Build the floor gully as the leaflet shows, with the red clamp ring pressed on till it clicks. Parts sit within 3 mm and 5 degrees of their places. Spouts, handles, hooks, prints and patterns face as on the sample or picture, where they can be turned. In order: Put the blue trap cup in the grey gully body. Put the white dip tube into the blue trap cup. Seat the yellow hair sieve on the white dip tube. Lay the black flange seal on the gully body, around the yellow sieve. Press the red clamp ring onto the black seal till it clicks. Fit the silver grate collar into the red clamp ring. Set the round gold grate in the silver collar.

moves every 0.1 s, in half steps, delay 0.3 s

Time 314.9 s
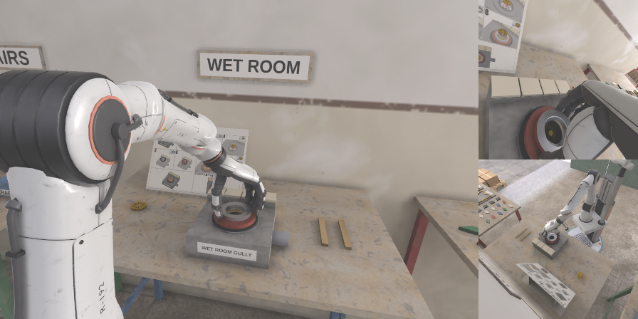C520 R497608436500600500583500556088t522513677i530623678m506623678r483617673l461619655e456516314

Rt500499500i500502500m500502500r500502500l500502500
Rt500499500i500502500m500503500r500503500l500503500
Rt500498500i500504500m500504500r500504500l500503500
Rt499490500i500508500m500510500r500513500l500511498
Rt499491500i501505500m500511500
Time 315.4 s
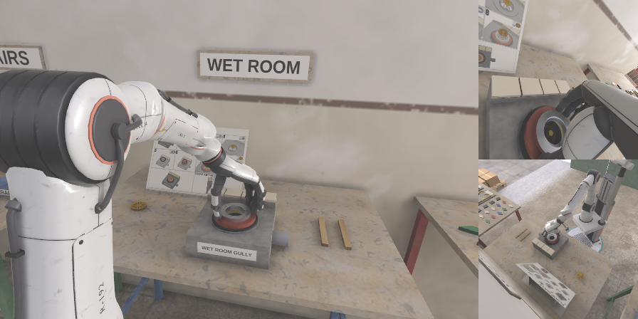C520 R496608436500600500583500556093t522510677i529625678m505625678r482620673l460622655e456516314

Rt499495500m500509500
Rm500502500l501502499
Rm500496500
R500494500
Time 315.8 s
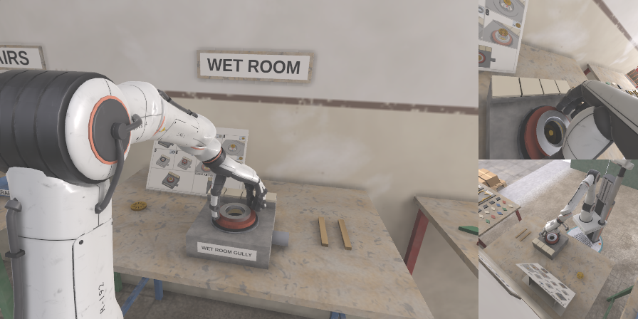C520 R496608436500600500583500556110t521502677i530631678m505636678r482631673l460633653e456516314

R499482498
R501464497
R501452497
R501452497
